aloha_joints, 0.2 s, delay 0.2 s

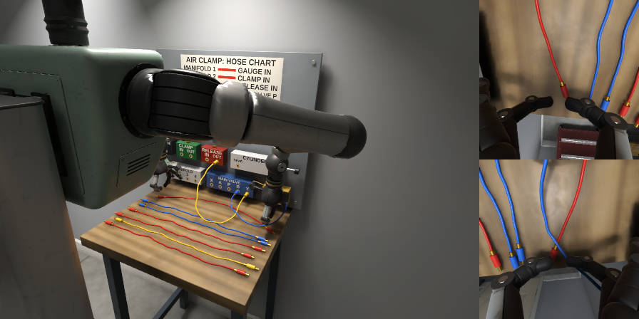R joints 73 49 -96 95 -69 -11 136, 505 -276 39, 1 5 -100, 100 -5 1, 16, tips 0 -18 129, 23 102 129, 0 16 130, -23 103 129. L joints 76 40 -99 95 -72 -14 144, 513 219 46, 3 0 -100, -100 -2 -3, 16, tips 0 18 129, 23 -102 129, 0 -16 130, -23 -102 129. Torso joints 865. Base. Camera -295 -495 604, 85 37 -37, 41 -91 3
[1.323, 0.704, -1.728, 1.657, -1.249, -0.246, 2.517, 0.13, 0.000, 0.018, 0.129, 0.023, -0.102, 0.129, 0.000, -0.016, 0.130, -0.023, -0.102, 0.129, 1.266, 0.860, -1.670, 1.653, -1.208, -0.199, 2.379, 0.13, 0.000, -0.018, 0.129, 0.023, 0.102, 0.129, 0.000, 0.016, 0.130, -0.023, 0.103, 0.129, 0.865, 0.000, 0.000, 0.000]

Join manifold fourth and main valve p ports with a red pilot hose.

[1.287, 0.681, -1.720, 1.619, -1.236, -0.266, 2.611, 0.12, 0.000, 0.018, 0.129, 0.023, -0.102, 0.129, 0.000, -0.017, 0.130, -0.023, -0.102, 0.129, 1.234, 0.837, -1.668, 1.646, -1.193, -0.259, 2.490, 0.13, 0.000, -0.017, 0.129, 0.023, 0.103, 0.129, 0.000, 0.016, 0.131, -0.023, 0.103, 0.129, 0.865, 0.000, 0.000, 0.000]
